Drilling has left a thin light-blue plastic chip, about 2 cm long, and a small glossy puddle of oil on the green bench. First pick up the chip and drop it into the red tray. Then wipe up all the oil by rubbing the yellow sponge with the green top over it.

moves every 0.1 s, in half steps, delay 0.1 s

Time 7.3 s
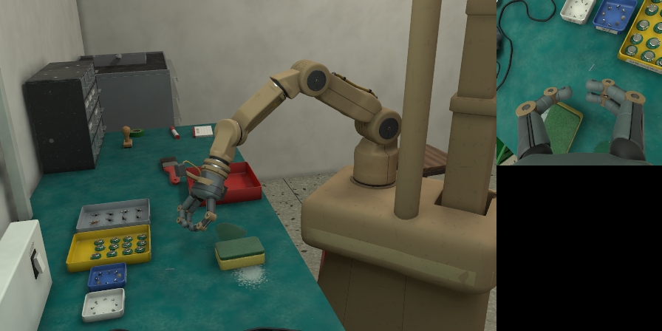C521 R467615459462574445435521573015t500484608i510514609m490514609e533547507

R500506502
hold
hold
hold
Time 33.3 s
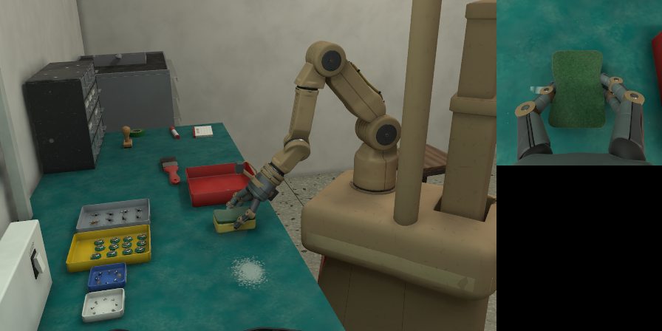C521 R489629500432571480472500596051t500466623i510532623m490532624e543538516

R461500493
R443500486m500497499
R451502486
R475502490m500497500
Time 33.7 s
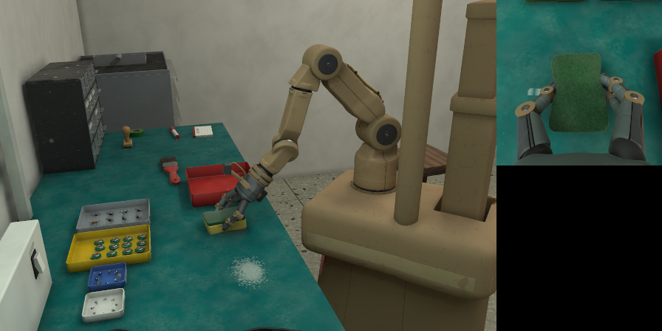C521 R480629498433571481472500596051t500466622i510531623m490531623e541540515

R512500497
R542500505
R559502508m500497500
R559502506
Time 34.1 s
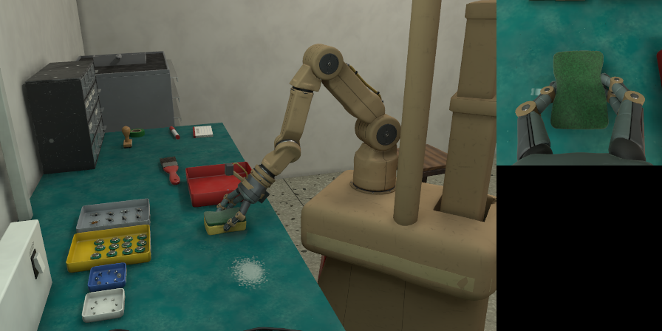C521 R484629498432571481472500596051t500467623i510532623m490532624e541539515

R532502498
R499502486
R468500472m500496499
R449500466m500494499
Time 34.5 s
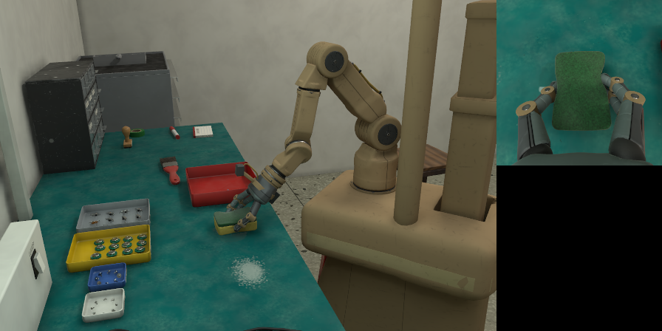C521 R488629496432571481472500596051t500468622i510533623m490533624e543538513

R455502467
R478500476m500496500
R517500487m500497500
R548502496
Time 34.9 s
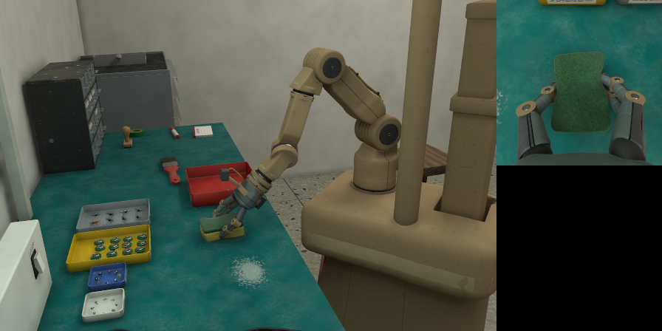C521 R480629490432571481472500596050t500468622i510533623m490532623e541541510

R562500501
R560500501
R530502494
R495502484
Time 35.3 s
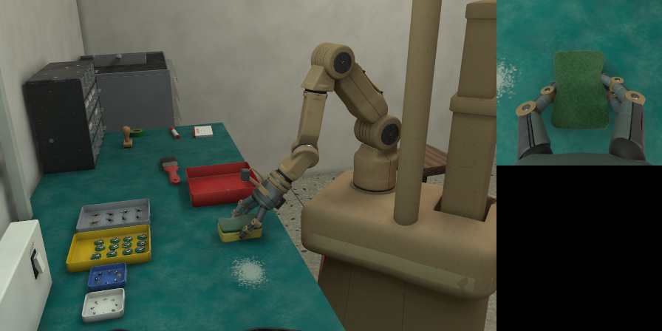C521 R492628488432571481472500596051t500467623i510533623m490533623e546538508

R464500477
R446500472
R452500480
R475500488
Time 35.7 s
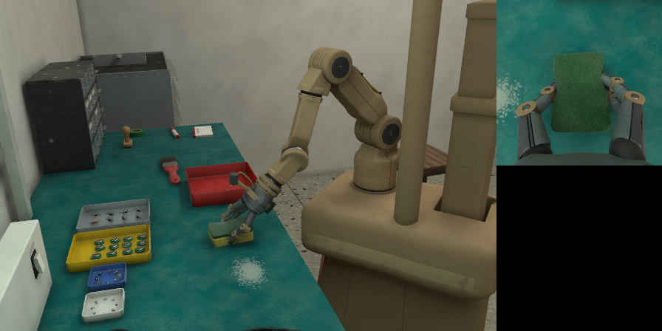C521 R484629483432571481472500596051t500468623i510533623m490533623e544540506

R512502501
R539500509
R532492504
R515482489
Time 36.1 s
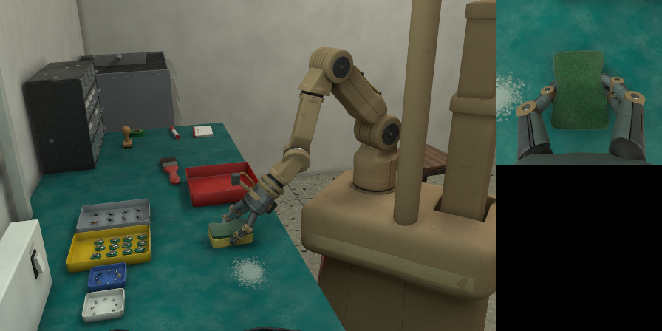C521 R487628483432571481472500596051t500467623i510533623m490533623e545540505

R508476469
R508474451
R512480441
R510488441498498500500
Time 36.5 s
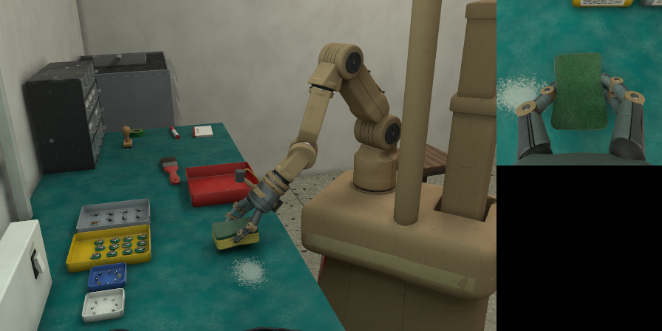C521 R490623474432571481473499596051t500467623i510532623m490533623e549537503

R507494453
R504498472
R503500488
hold
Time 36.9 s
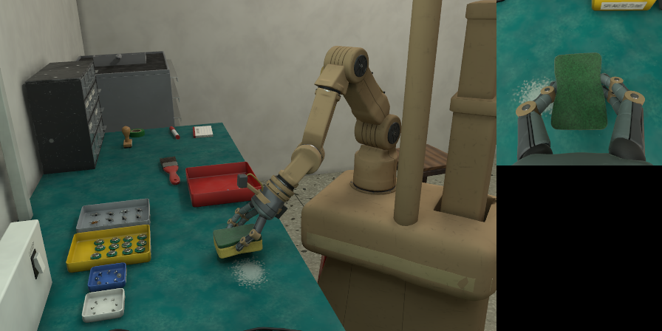C521 R491622465432571480472500596051t500467623i510532623m490533623e551539499

hold
R498498502
hold
hold
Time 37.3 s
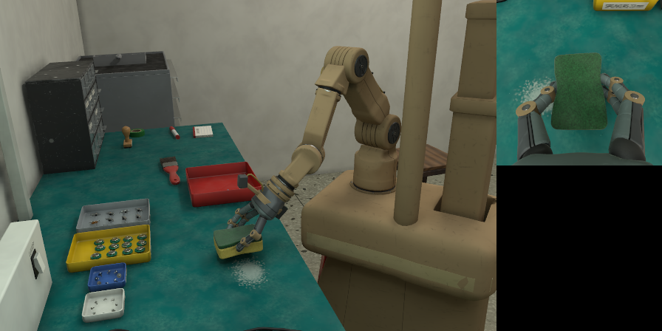C521 R491622464432571480472500596051t500467623i510532623m490533623e552539498

R500506502
R500514502
R500518502
R500520504
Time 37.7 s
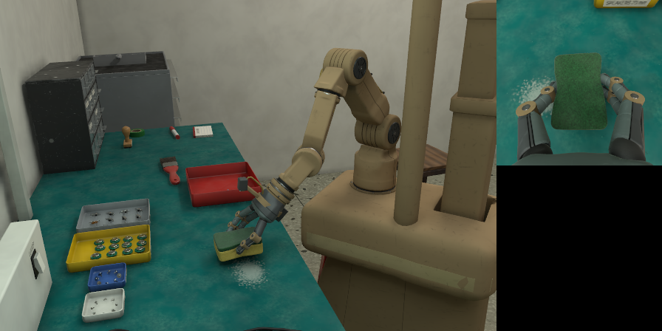C521 R491624464432571480472500596051t500467623i510532623m490533623e551539498

R500516504
R500510504
hold
hold
